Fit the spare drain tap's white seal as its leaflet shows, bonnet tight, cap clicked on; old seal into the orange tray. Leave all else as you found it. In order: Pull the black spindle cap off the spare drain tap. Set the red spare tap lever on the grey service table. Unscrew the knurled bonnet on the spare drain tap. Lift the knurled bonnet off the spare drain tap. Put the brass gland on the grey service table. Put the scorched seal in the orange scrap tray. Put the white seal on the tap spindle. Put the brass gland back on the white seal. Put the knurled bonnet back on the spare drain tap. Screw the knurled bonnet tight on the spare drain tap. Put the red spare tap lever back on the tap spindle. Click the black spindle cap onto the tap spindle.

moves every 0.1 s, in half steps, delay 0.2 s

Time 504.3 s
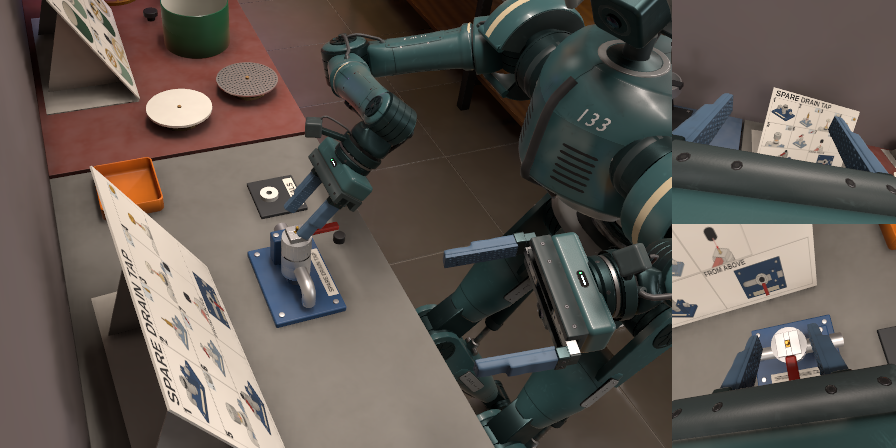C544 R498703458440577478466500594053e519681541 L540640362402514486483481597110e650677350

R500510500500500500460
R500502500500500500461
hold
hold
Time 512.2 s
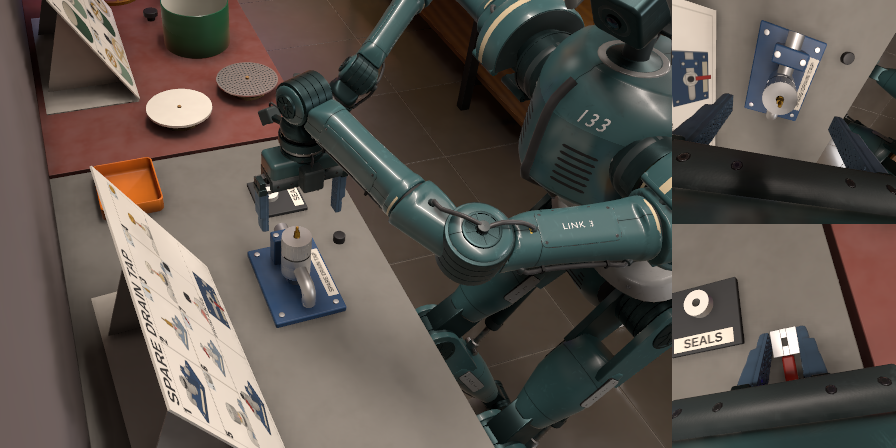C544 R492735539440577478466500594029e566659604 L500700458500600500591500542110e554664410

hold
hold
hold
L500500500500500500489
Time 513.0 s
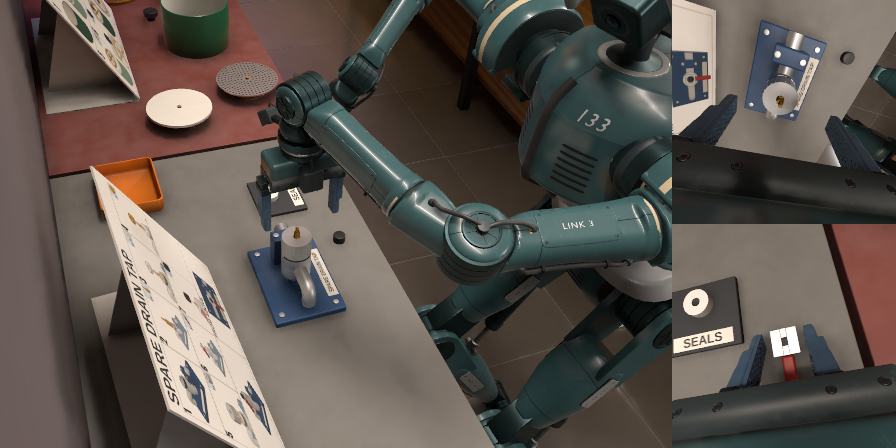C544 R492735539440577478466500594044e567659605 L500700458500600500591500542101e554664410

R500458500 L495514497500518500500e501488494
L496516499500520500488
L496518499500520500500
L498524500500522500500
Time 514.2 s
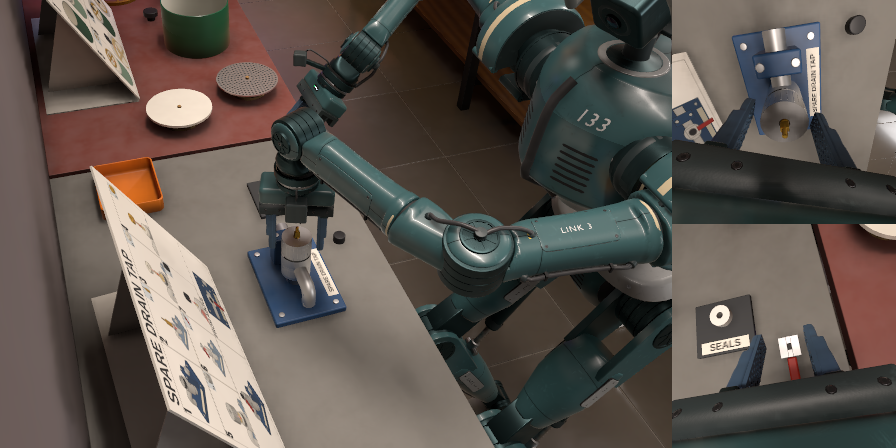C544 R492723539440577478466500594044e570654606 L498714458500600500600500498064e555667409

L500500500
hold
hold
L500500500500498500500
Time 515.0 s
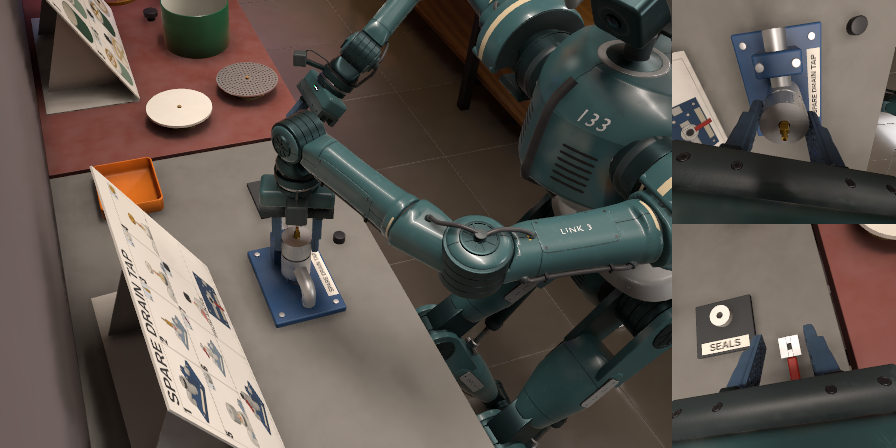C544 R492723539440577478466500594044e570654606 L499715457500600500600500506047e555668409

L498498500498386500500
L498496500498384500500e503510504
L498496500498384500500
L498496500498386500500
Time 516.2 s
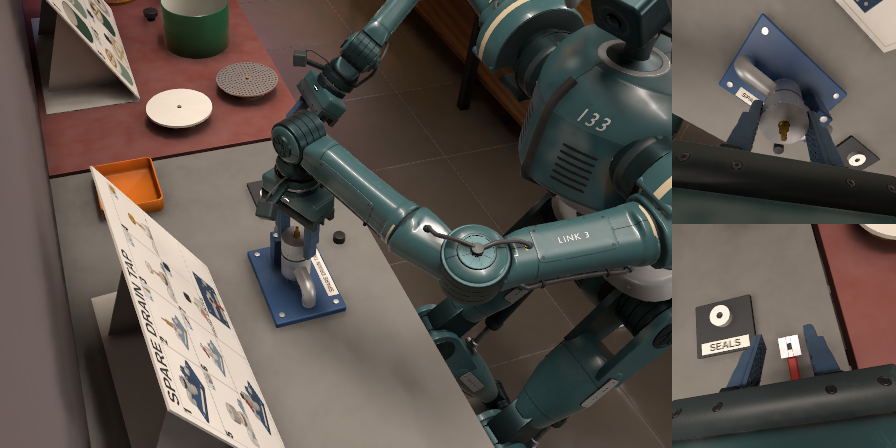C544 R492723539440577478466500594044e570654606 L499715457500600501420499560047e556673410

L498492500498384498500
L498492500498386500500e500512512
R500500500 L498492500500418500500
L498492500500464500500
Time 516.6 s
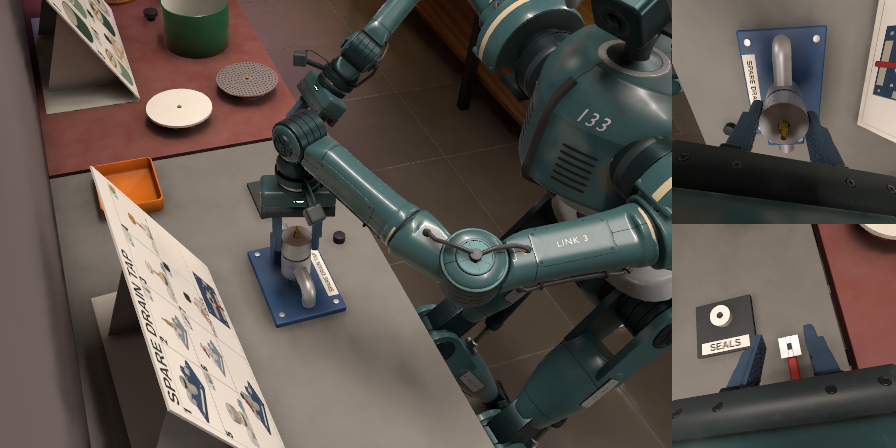C544 R492723539440577478466500594044e570654606 L499715457500600500400500492047e556675411

hold
hold
L498492500500512500518
L498492500500528500500
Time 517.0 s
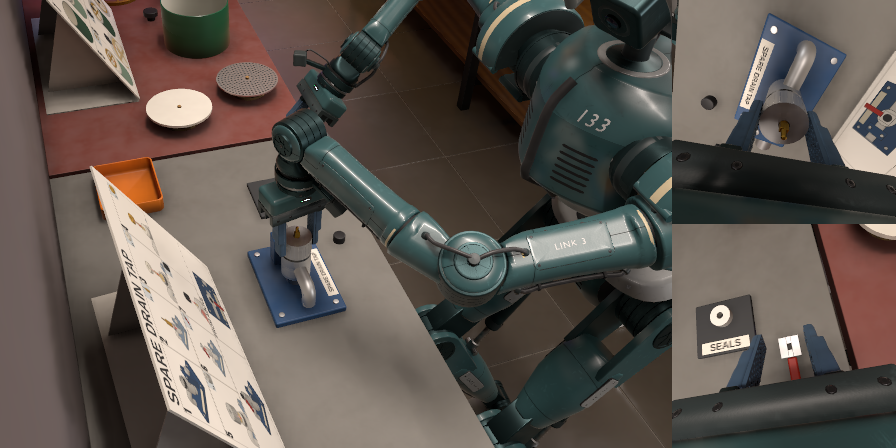C544 R492723539440577478466500594044e570654606 L499715457500600500415500447047e556677412

L502498500500562498500
L502502500500592500500
L500502498500610500500
L500500500502612500500
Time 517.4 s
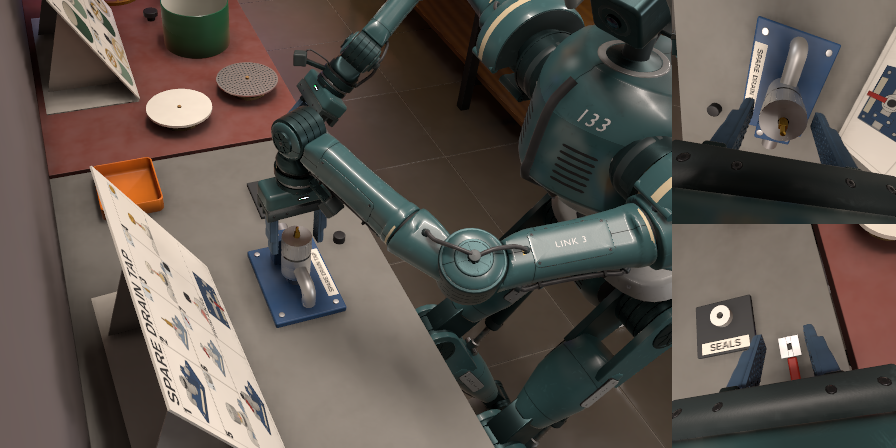C544 R492723539440577478466500594044e570654606 L498714458500600500406500467065e556675412

L500500500502612500500
L500500500500610500500
L500500500500610500500
L500502500500610500500
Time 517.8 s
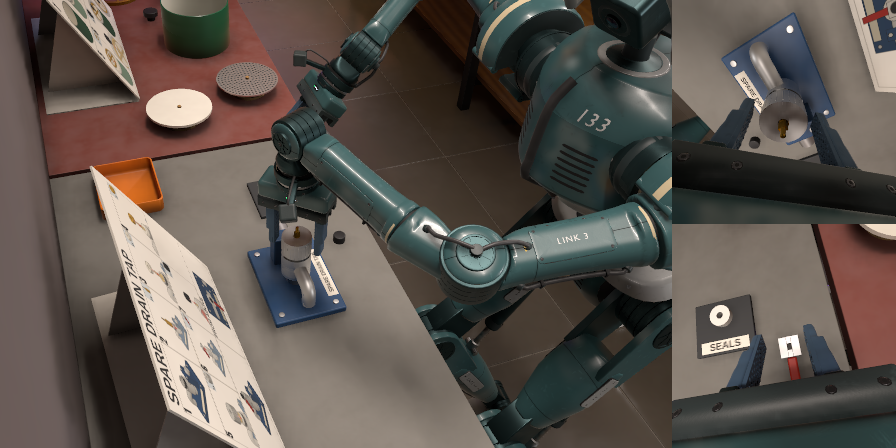C544 R492723539440577478466500594044e570654606 L498714457500600500410500544065e555673410

L500502500502612500500
L500500500502612500500
L500500500500612500500
L500500500500612500500e500496500
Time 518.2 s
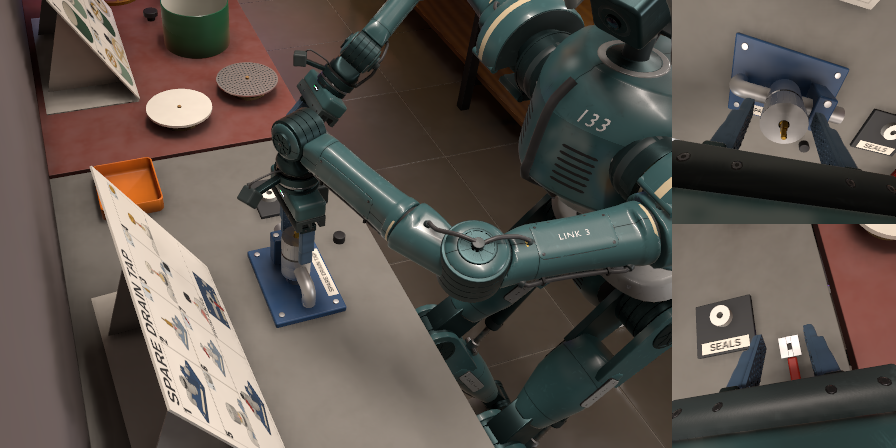C544 R492723539440577478466500594044e570654606 L498714457500600500469500595065e555670410

L500500500502610500500
L500500500502612500500
L500500500500610500500
L500500500500610500500
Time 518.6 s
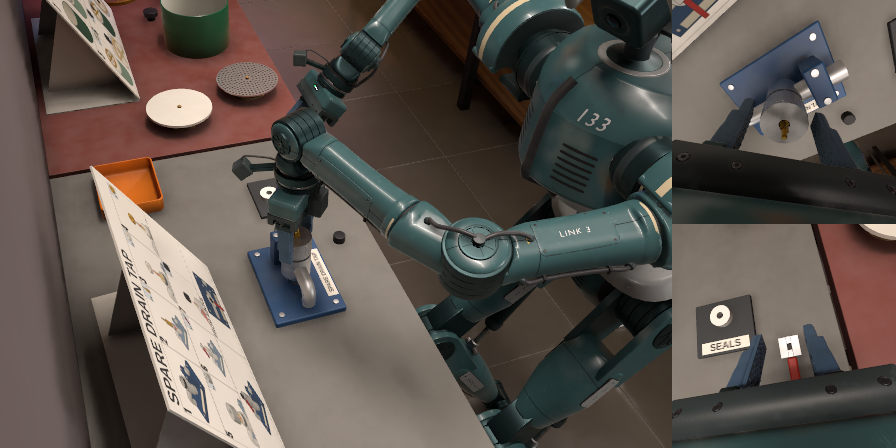C544 R492723539440577478466500594044e570654606 L498714457500600500547500588065e555669409

L500502500502612500500
L500502498502612500500
L500500500500612500500
L500500500500612500500
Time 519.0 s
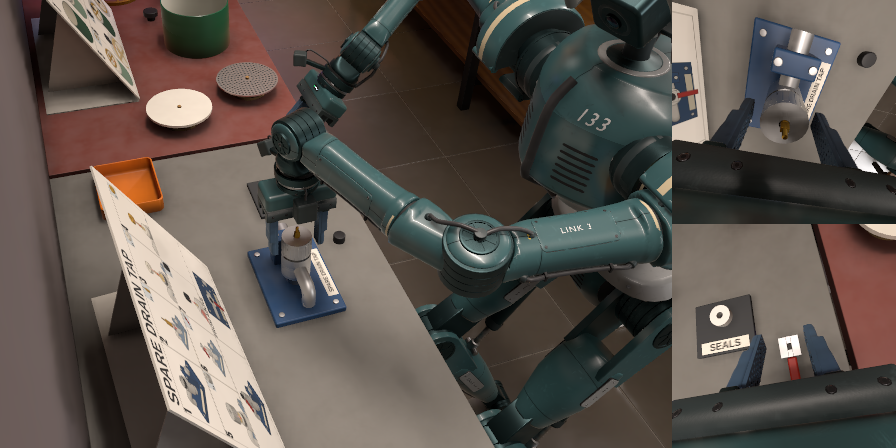C544 R492723539440577478466500594044e570654606 L498714457500600500596500528065e555667409

L500500500502610500500
L500500500502610500500
L500500500500610500500
L500500500500612500500e500504502
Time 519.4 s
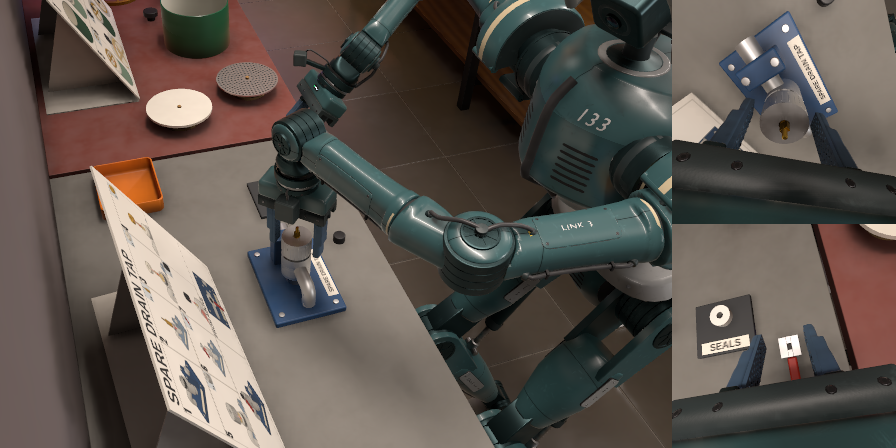C544 R492723539440577478466500594044e570654606 L498714457500600500587500450065e555666408

L500500500502612500500
L500502500502612500500
L500502500500612500500
L500500500500606500472
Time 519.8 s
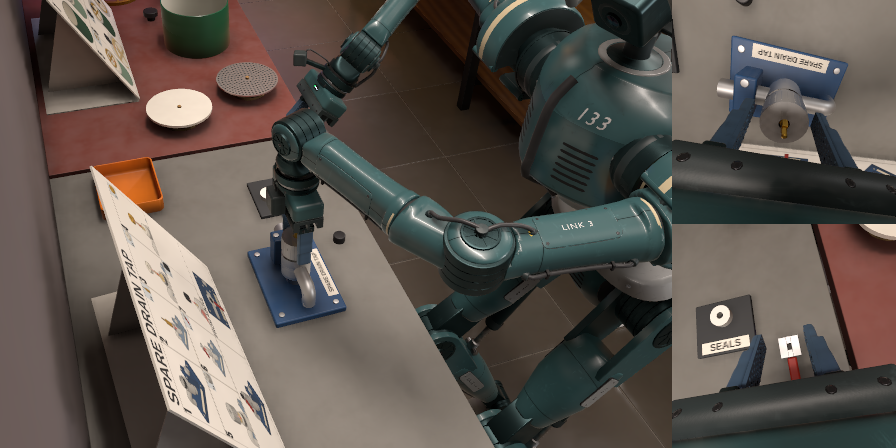C544 R492723539440577478466500594044e570654606 L498714457500600500534500406065e555666408

L500500500500572500500
L500500500500528500500
L500500500500466500500
L500498500500414500500
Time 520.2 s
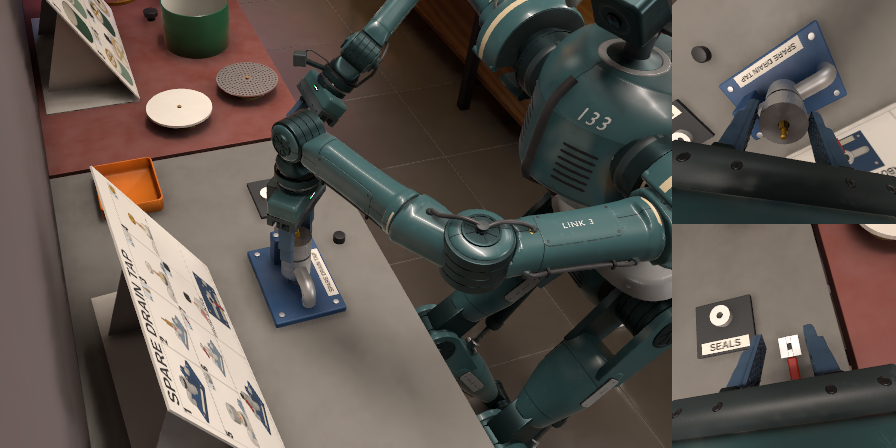C544 R492723539440577478466500594044e570654606 L498715457500600500456500410051e555665408

L500498500498390500500
L500498500498384500500
L500498500498384500500
L500498500498384500500
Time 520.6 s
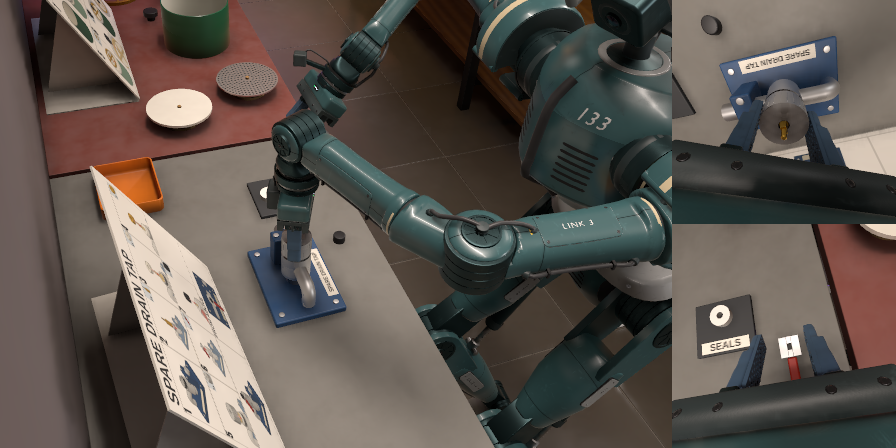C544 R492723539440577478466500594044e570654606 L498715457500600500501500400047e555665408

L500498500498384500500
L500498500498384500500e500508502
L500498500498382498500
L500496500498384498500
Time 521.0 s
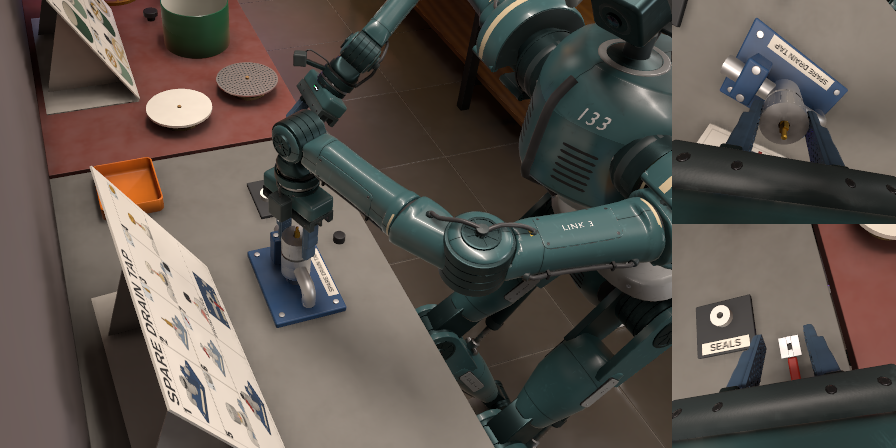C544 R492723539440577478466500594044e570654606 L498715457500600501575501433047e555666408

L500496500498384498500
L500496500498384498500
L500496500500382498500
L500496500500384500500e499510504
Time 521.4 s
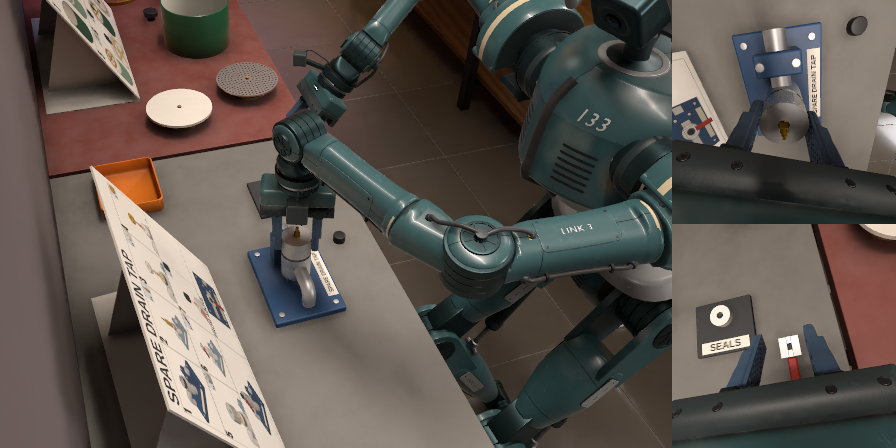C544 R492723539440577478466500594044e570654606 L499715457499600500599500510047e555667408

L500496500500386500500
L498496500500386500500
L498496500500382500500
L498496500500384500500
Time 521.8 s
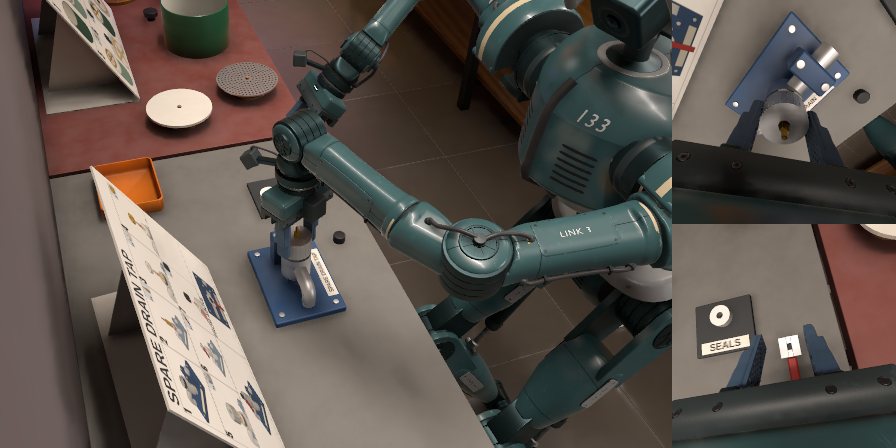C544 R492723539440577478466500594044e570655606 L499715457500600500559500581047e555669409

R500500500 L498494500498384500500
L498494500498384500500e501510508
L498494500498384500500
L498494500498386500500
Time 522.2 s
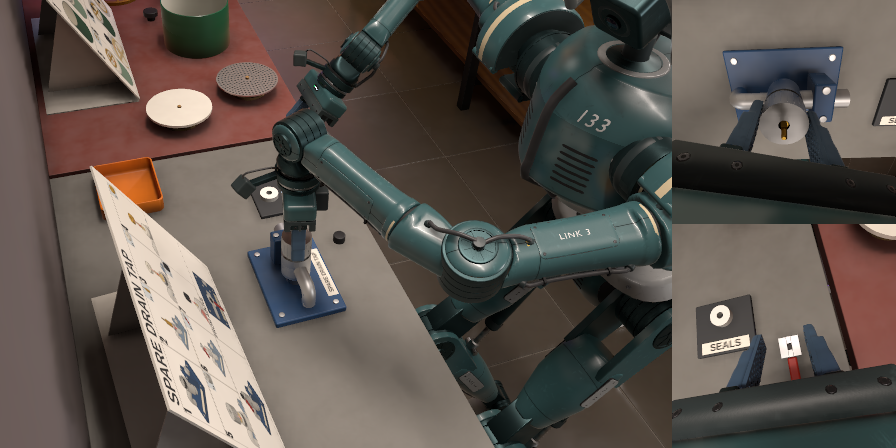C544 R492723539440577478466500594044e570655606 L499714457500600500480500598047e555670409

L498494500498382500500
L498494500498384500500
L498494500498384500500
L498492500498384498500
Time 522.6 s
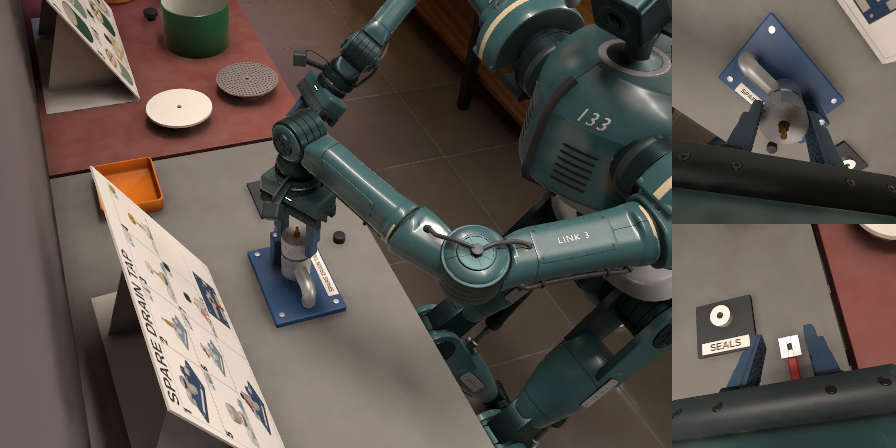C544 R492723539440577478466500594044e570654606 L499714457500600500414500551047e556673410

L498492500500386498500
L498492500500392500500
L498492500500430500500e499508508
L498492500500472500500
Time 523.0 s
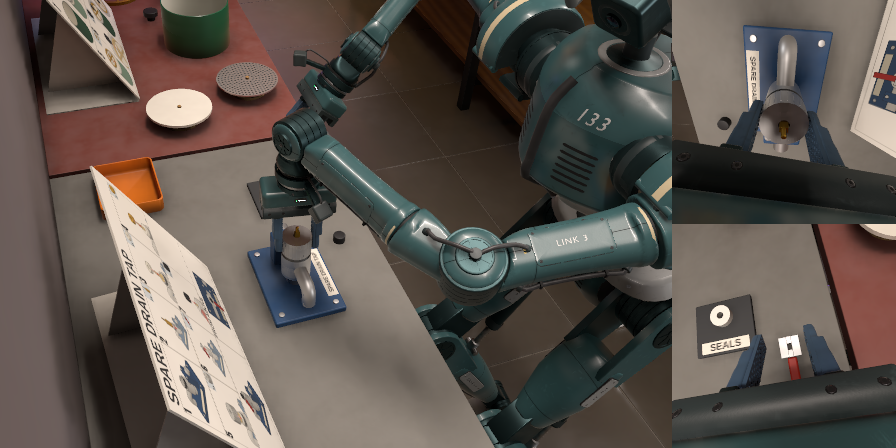C544 R492723539440577478466500594044e570654606 L499714457500600500402500481047e556675411

hold
hold
L498492500500512500519
L498492500500530500500
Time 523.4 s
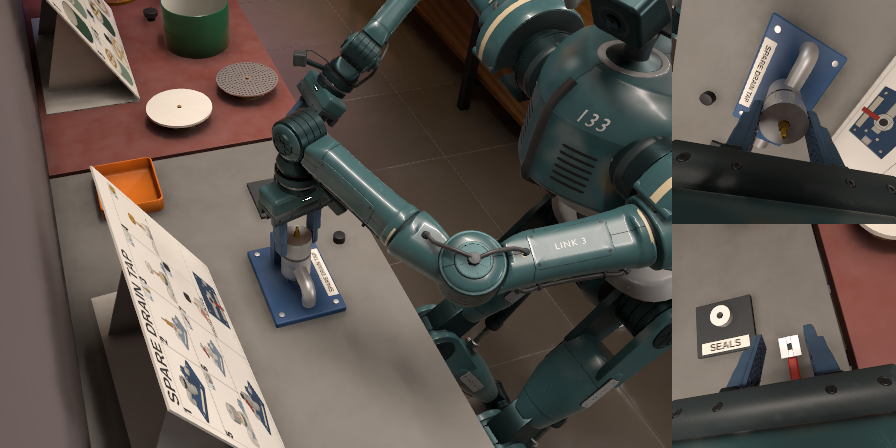C544 R492723539440577478466500594044e570654606 L499714457500600500418500442047e556676412

L502498500500564498500
L502504500500594500500
L500502500500610500500
L500502500500612500500
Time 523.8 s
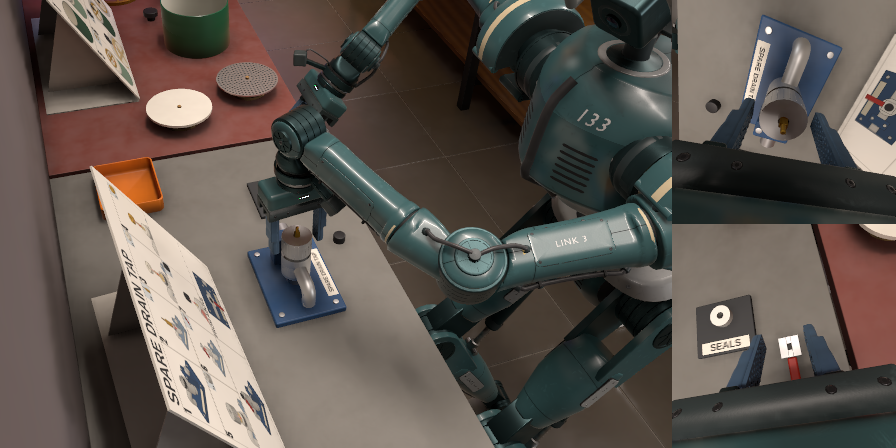C544 R492723539440577478466500594044e570654606 L498713457500600500407500462066e556675412

L500500500502612500500
L500500498502612500500
L500500500500614500500
L500502500500614500500
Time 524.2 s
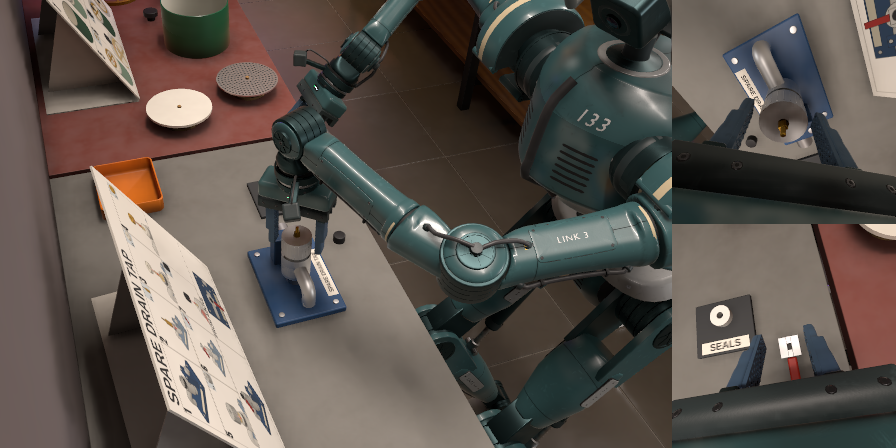C544 R492723539440577478466500594044e570654606 L498714457500600500408500539066e555672410

L500500500500612500500
L500500500502614500500
L500500500502612500500e498496500
L500500500500612500500
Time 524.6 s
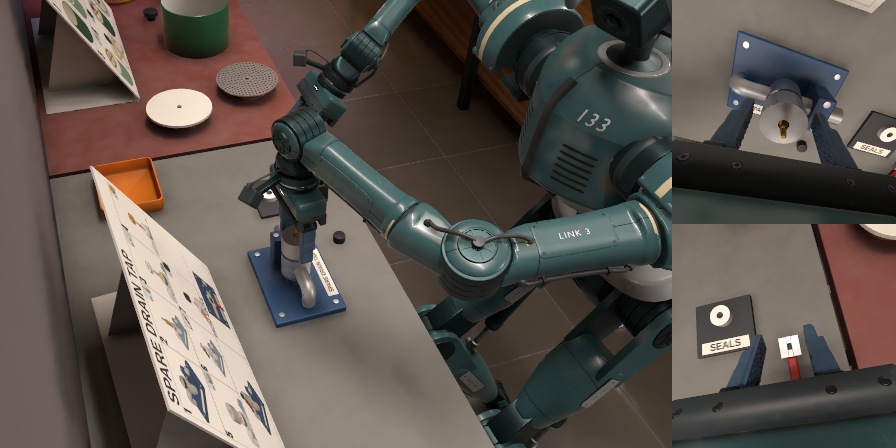C544 R492723539440577478466500594044e570654606 L498714457500600500466500594066e555670409

L500500500500612500500
L500500500500612500500
L500500498502614500500
L500502500502612500500
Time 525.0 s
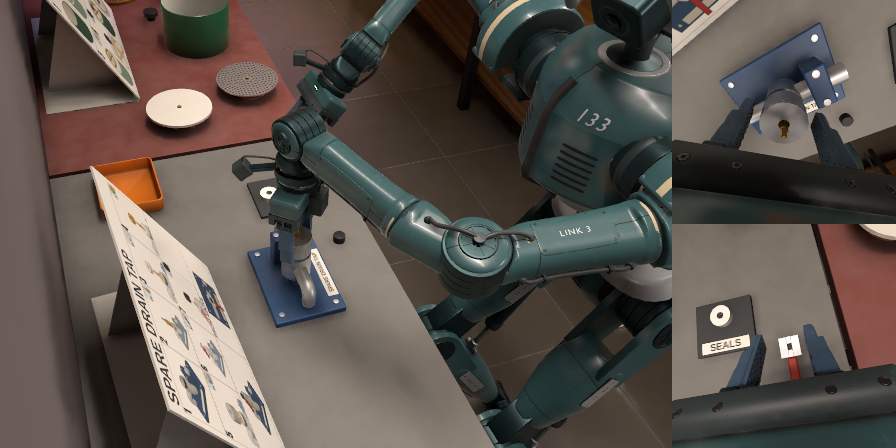C544 R492723539440577478466500594044e570654606 L498714457500600500544500590066e555669409

L500502500502614500500
L500500500500612500500
L500500500500612500500
L500500500500612500500
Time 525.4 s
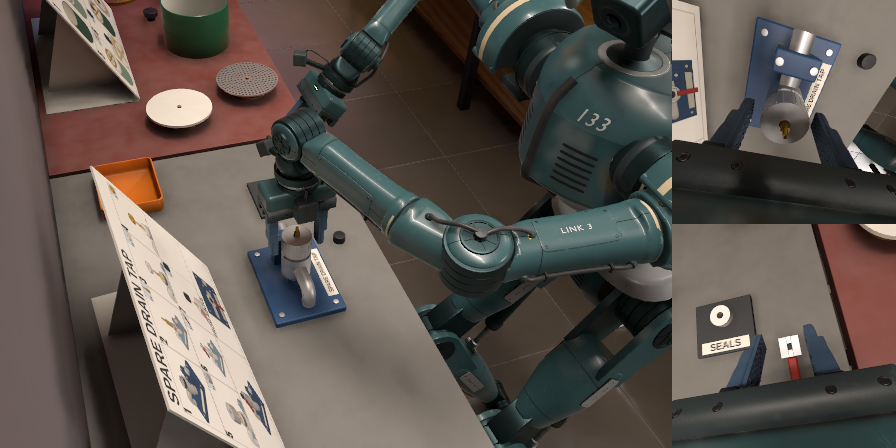C544 R492723539440577478466500594044e570654606 L498714457500600500596500529066e555667409

L500500500502614500500
L500500500502614500500e500504500
L500500500500612500500
L502502500500612500500
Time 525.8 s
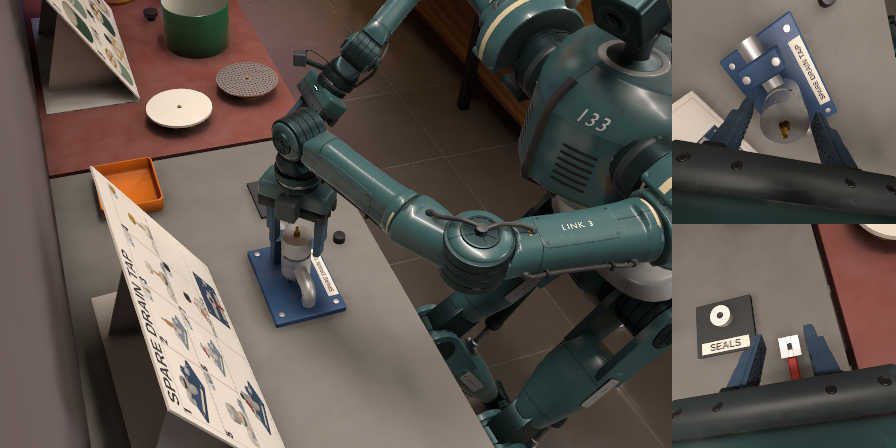C544 R492723539440577478466500594044e570654606 L498714457500600500587500451066e555665408

L500500500500612500500
L500500500502612500500
L500500500502612500500
L500502498500608500472
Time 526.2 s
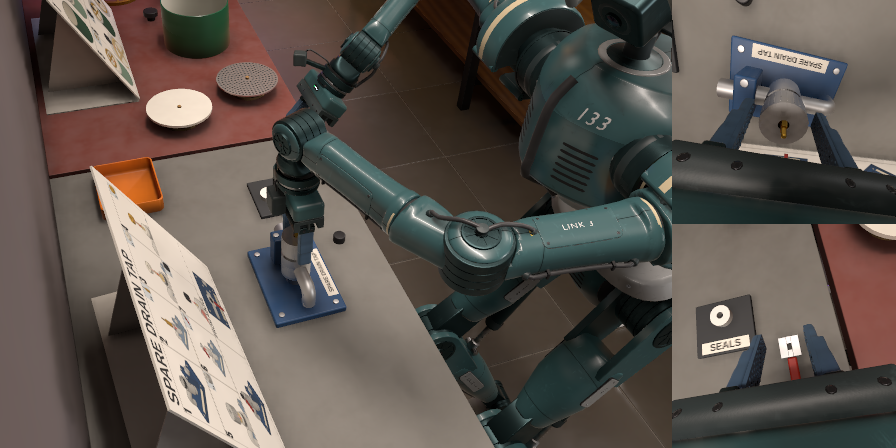C544 R492723539440577478466500594044e570654606 L498714457500600500525500403066e555665408

L500500500500574500500
L500500502500528500500
L500498500500466500500
L500500500498414500500
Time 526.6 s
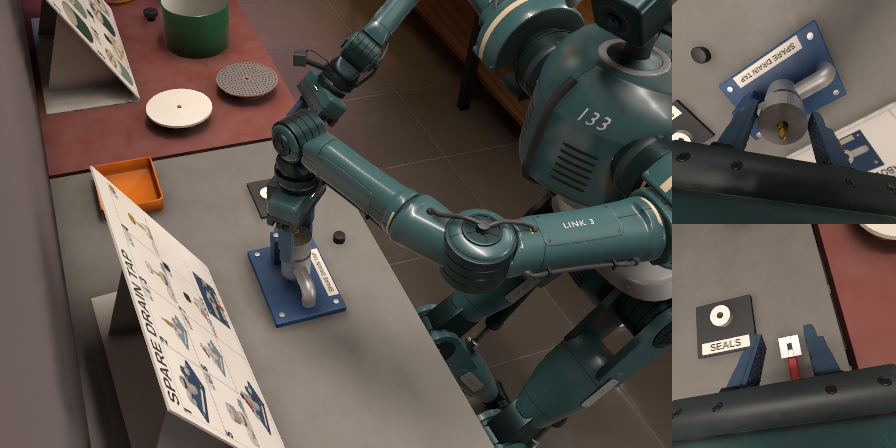C544 R492723539440577478466500594044e570654606 L498714457500600500456500410053e555664408

L500498500498388500500
L500498500498384500500
L500498498498386500500
L500498498498386498500e501510504
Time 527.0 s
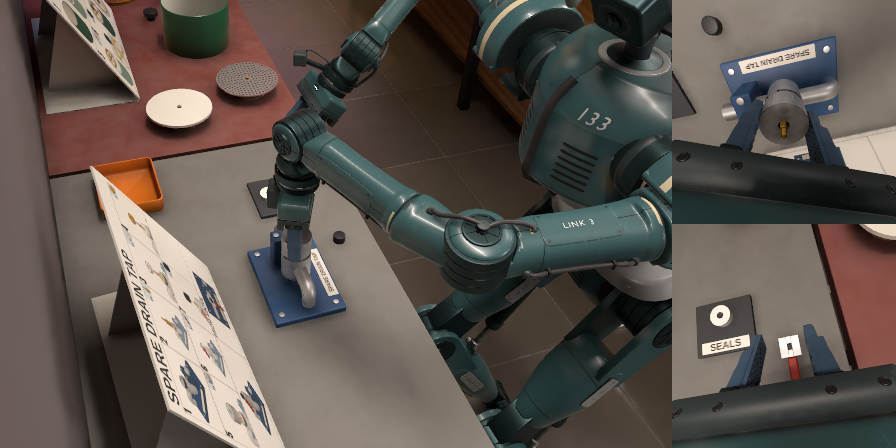C544 R492723539440577478466500594044e570654606 L499714457500600500502500400047e555664408

L500498498498384498500
L500498498498382498500
L500498498498384498500
L500496498498384498500
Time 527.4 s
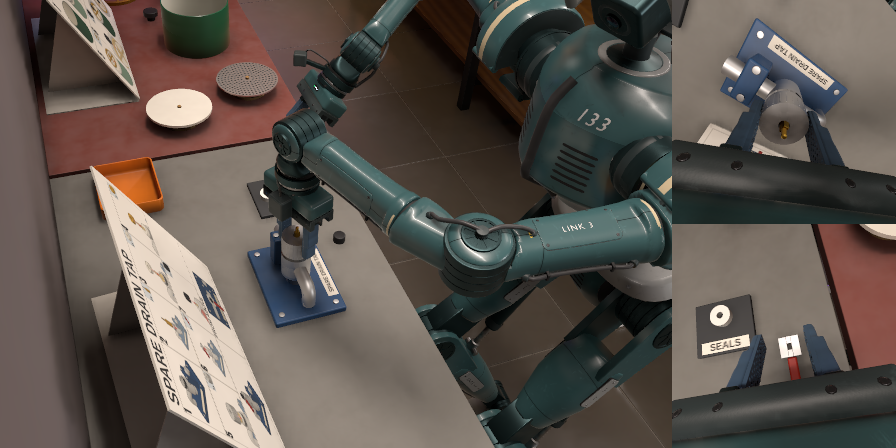C544 R492723539440577478466500594044e570654606 L499714457500600501575501433047e555666408

L500496498498384498500
L500496498498384498500
L500496498498384498500
L500496500500384498500
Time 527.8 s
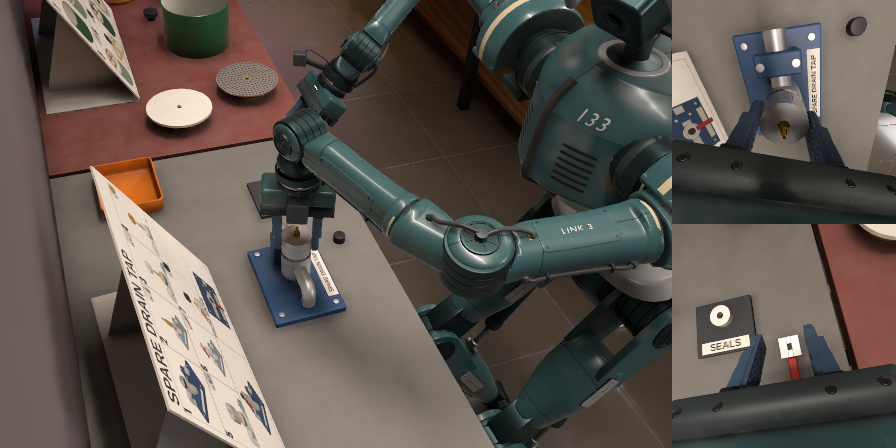C544 R492723539440577478466500594044e570654606 L499714457499600501599501510047e555667408

L500496500500384498500e501512506
L500496500500384498500
L500496500500384498500
L500496500500386498500
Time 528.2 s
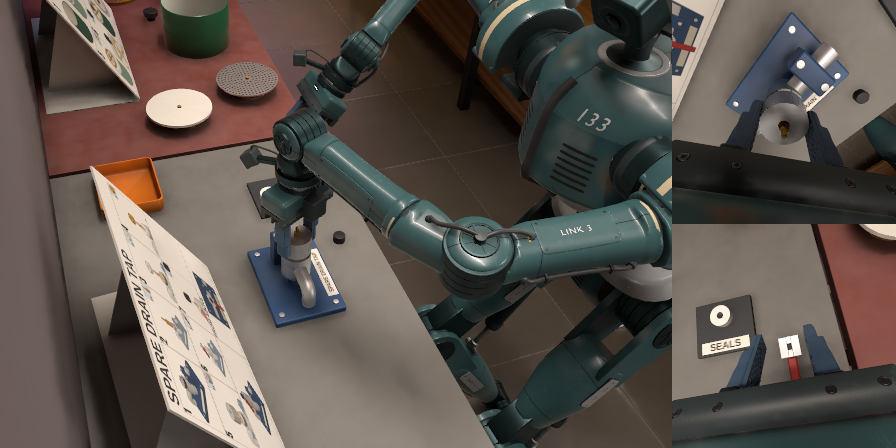C544 R492723539440577478466500594044e570654606 L499714457499600500559500581047e555668409

L500494500500384500500
L500494500500384500500
L500494500498386500500
L500494500498384500500
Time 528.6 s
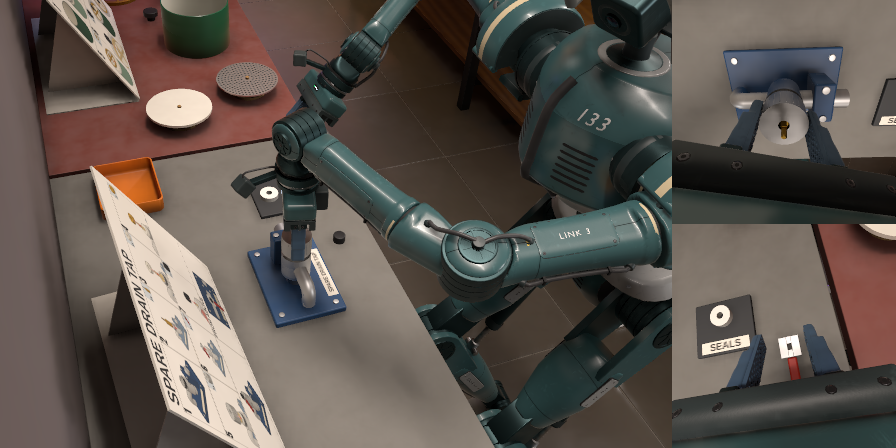C544 R492723539440577478466500594044e570654606 L499714457500600500480500598047e555670409

L500494500498382500500
L500494500498384498500e500514512
L500494500498386498500
L498492500498384498500
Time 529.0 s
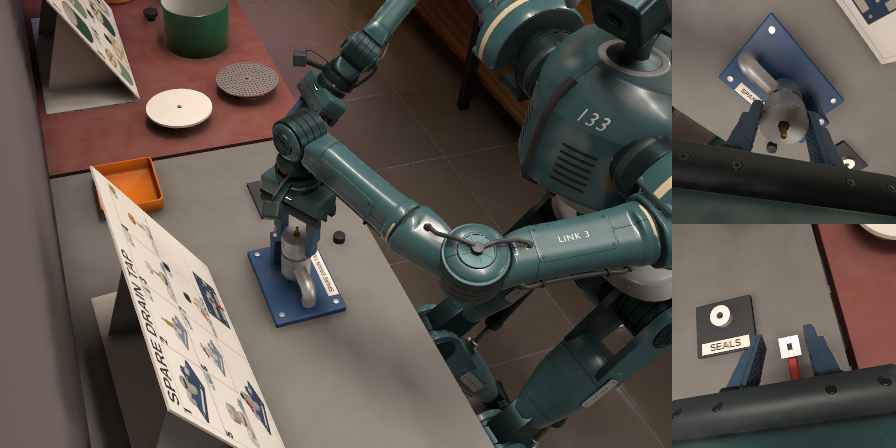C544 R492723539440577478466500594044e570654606 L499714457500600500414499551047e555672410

L498492500500384498500
L498492500500394500500
L498492500500432500500
L498492500500472500500
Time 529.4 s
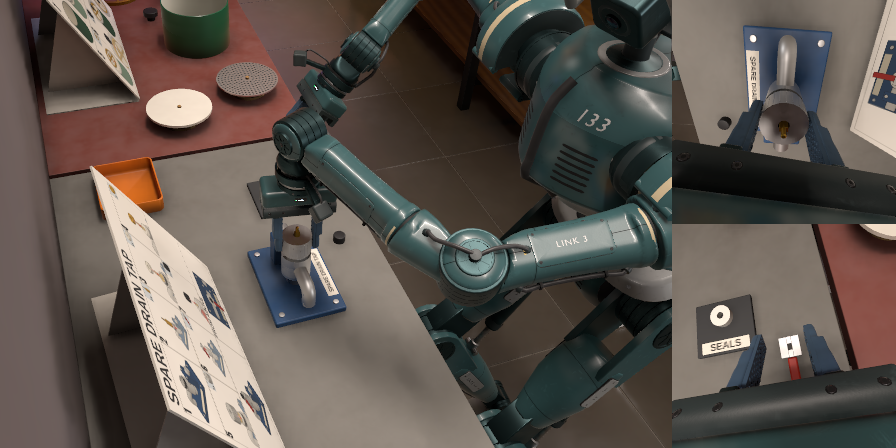C544 R492723539440577478466500594044e570654606 L499714457500600500404500471047e556675411

hold
hold
L498492500500512500519
L498492500500530500500
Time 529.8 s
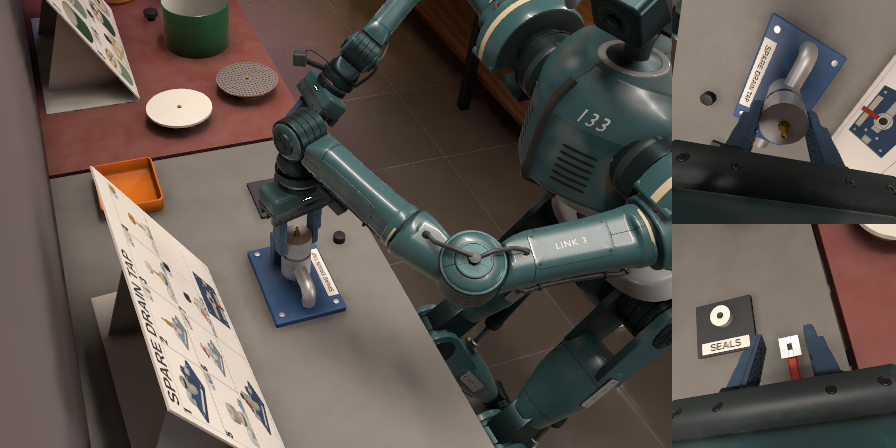C544 R492723539440577478466500594044e570654606 L499714457500600500418500443047e556676411

L500496500500564498500
L502502500500594498500
L502502500500610500500
L500502500500612500500
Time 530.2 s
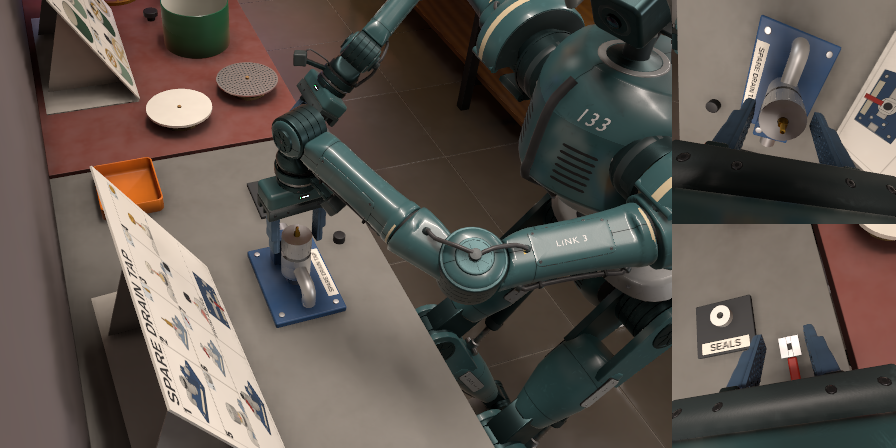C544 R492723539440577478466500594044e570654606 L498713457500600500407500463066e556674411

L500502500500612500500
L500500500502612500500
L500500498502612500500
L500500500500614500500
